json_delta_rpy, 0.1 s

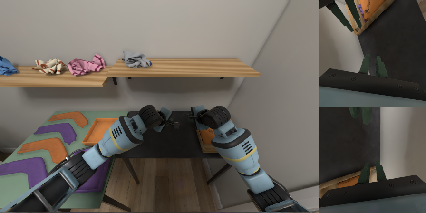R 575 -171 164, 65 19 -73, 71 20 68, 18. L 553 -54 159, 51 -44 -74, -54 50 -67, 18. Base. Head 0 42. Camera 169 0 615, 74 0 -67, 0 -100 0

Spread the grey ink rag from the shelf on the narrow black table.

{"right": {"position": {"x": 0.3, "y": 0.2, "z": 13.3}, "rotation": {"roll": -0.1, "pitch": -0.2, "yaw": 0.0}}, "left": {"position": {"x": 0.4, "y": 0.4, "z": 12.8}, "rotation": {"roll": 0.0, "pitch": -0.3, "yaw": 0.0}}}
